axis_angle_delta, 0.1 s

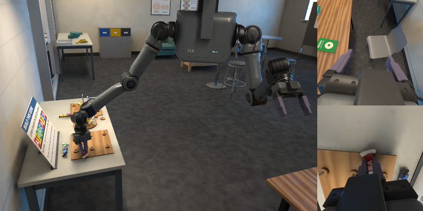R 292 -657 26, 12 9 -99, 63 -78 0, 17. L 573 313 490, 73 18 -65, 24 -97 0, 94. Base. Camera 1422 -151 854, -91 -6 -40, -8 100 4

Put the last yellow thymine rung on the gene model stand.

right position: 1.0 0.3 3.7; rotation: 0.00 0.00 -1.00 5.5; gripper: 0.0
left position: 0.0 0.0 0.0
base: 0.0 0.0 0.0
